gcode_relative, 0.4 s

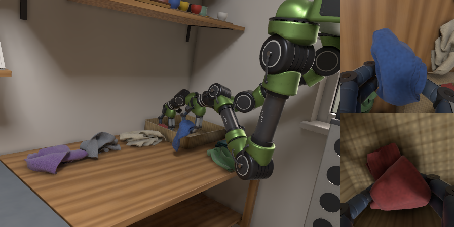R 816 -109 35, 18 -1 -98, -98 14 -17, 52, tips 0 -35 146, 12 34 147, -12 34 147. L 518 75 153, 31 -1 -95, 95 0 31, 24, tips 0 21 145, 12 -21 147, -12 -19 147. Base. Camera -283 1156 533, 63 -74 -23, -74 -66 13

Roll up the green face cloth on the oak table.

T1 G91 G1 X0.0 Y0.0 Z0.0 A0.0 B0.0 C0.0 S59.6
T1 M100 (thumb) 0.0 -3.6 0.0
T1 M100 (index) 0.0 3.9 -0.1
T1 M100 (middle) 0.0 3.5 0.0
T2 G91 G1 X0.0 Y0.0 Z0.0 A0.0 B0.0 C0.0 S23.3
